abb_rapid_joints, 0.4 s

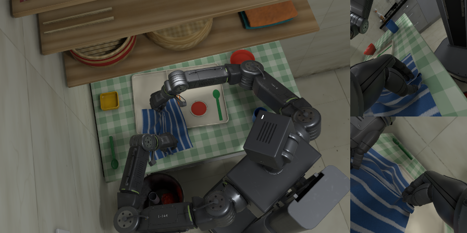R joints 70 14 -69 82 69 -66 -3, 550 76 838, 0 -1 -100, 43 90 -1, 0, tips 12 34 105, 19 43 106, 4 42 106, -11 38 102, -23 40 92. L joints 70 58 -82 111 110 -67 -65, 403 154 793, 0 -1 -100, 33 95 -1, 16, tips 13 -19 105, 18 -47 105, 3 -50 105, -11 -47 103, -24 -50 92. Torso joints 599. Base. Camera 9 363 2277, 31 -20 -93, -67 -74 -6
T_ROB_R: MoveAbsJ [69.9,13.8,-68.6,82.2,69.3,-66.1,-2.5], vmax, fine, tool0;
T_ROB_R: g_MoveTo 0.0;
T_ROB_R: Set_thumb [11.7,33.6,105.1];
T_ROB_R: Set_index [18.9,42.5,105.6];
T_ROB_R: Set_middle [3.8,42.5,106.2];
T_ROB_R: Set_ring [-10.5,38.3,101.7];
T_ROB_R: Set_little [-22.8,39.9,92.2];
T_ROB_L: MoveAbsJ [70.0,58.1,-81.8,111.1,110.4,-66.6,-64.7], vmax, fine, tool0;
T_ROB_L: g_MoveTo 16.3;
T_ROB_L: Set_thumb [13.2,-19.5,104.8];
T_ROB_L: Set_index [17.6,-46.6,105.3];
T_ROB_L: Set_middle [3.1,-50.1,105.4];
T_ROB_L: Set_ring [-10.9,-47.4,102.7];
T_ROB_L: Set_little [-23.7,-50.2,91.6];
Set_torso [598.9];
Set_base [0.0,0.0,0.0];

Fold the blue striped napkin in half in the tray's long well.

T_ROB_R: MoveAbsJ [70.0,13.7,-68.7,81.9,69.3,-66.1,-2.6], vmax, fine, tool0;
T_ROB_R: Set_thumb [14.8,54.9,95.7];
T_ROB_R: Set_index [16.6,31.1,100.7];
T_ROB_R: Set_middle [4.1,35.6,102.8];
T_ROB_R: Set_ring [-10.5,38.7,102.5];
T_ROB_R: Set_little [-22.7,39.8,92.2];
T_ROB_L: MoveAbsJ [69.6,57.9,-81.8,110.6,110.6,-66.3,-65.4], vmax, fine, tool0;
T_ROB_L: g_MoveTo 6.2;
T_ROB_L: Set_thumb [12.4,-21.7,104.2];
T_ROB_L: Set_index [17.6,-39.2,104.4];
T_ROB_L: Set_middle [3.1,-42.8,105.5];
T_ROB_L: Set_ring [-11.0,-38.6,102.5];
T_ROB_L: Set_little [-23.1,-42.1,91.7];
Set_base [0.3,0.0,0.0];
